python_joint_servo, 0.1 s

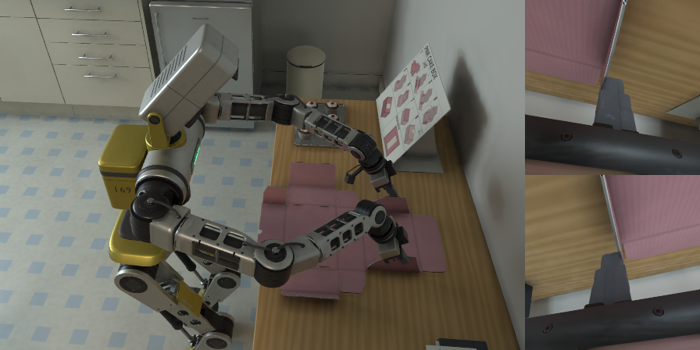R joints 82 19 -87 62 -120 63 -131, 674 -116 73, 55 3 -84, 0 100 3, 0. L joints 76 21 -75 64 52 -68 46, 672 133 74, 55 -2 -84, -1 100 -3, 0. Torso joints 368. Base. Camera 377 -956 1140, -7 73 -68, 100 9 -1
right.servo_j([1.437, 0.334, -1.512, 1.076, -2.095, 1.094, -2.285])
right.gripper.move(0.000)
left.servo_j([1.332, 0.365, -1.312, 1.115, 0.911, -1.181, 0.804])
left.gripper.move(0.000)
torso.move(0.368)
base.move(0.000, 0.000, 0.000)

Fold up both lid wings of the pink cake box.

right.servo_j([1.410, 0.326, -1.479, 1.063, -2.059, 1.045, -2.278])
left.servo_j([1.301, 0.355, -1.274, 1.101, 0.943, -1.129, 0.811])
